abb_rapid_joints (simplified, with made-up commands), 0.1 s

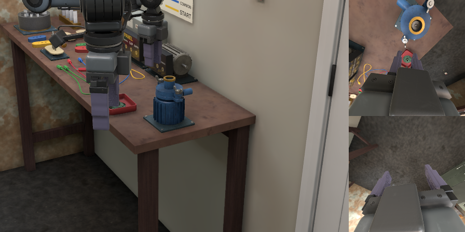R joints -34 98 14 101 -69 3 105, 363 -552 1175, 0 0 -100, 0 -100 0, 94. L joints -11 2 -8 110 1 -99 -24, 365 201 1008, 0 0 -100, -52 -86 0, 28. Torso joints 769. Base. Camera 557 -1520 1622, -6 90 -42, 100 8 1
T_ROB_R: MoveAbsJ [-34.4,98.3,14.5,100.8,-68.9,3.1,104.9], v10, fine, tool0;
T_ROB_R: g_MoveTo 94.0;
T_ROB_L: MoveAbsJ [-10.8,1.7,-8.0,109.7,0.9,-98.8,-23.9], v10, fine, tool0;
T_ROB_L: g_MoveTo 28.5;
Set_torso [769.0];
Set_base [0.0,0.0,0.0];

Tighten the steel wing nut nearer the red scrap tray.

T_ROB_R: MoveAbsJ [-34.3,98.3,14.5,100.8,-69.0,3.1,104.9], v10, fine, tool0;
T_ROB_L: MoveAbsJ [-10.4,4.1,-11.9,109.8,12.0,-98.9,-30.6], v200, fine, tool0;
T_ROB_L: g_MoveTo 68.4;
Set_base [0.1,-0.1,0.0];
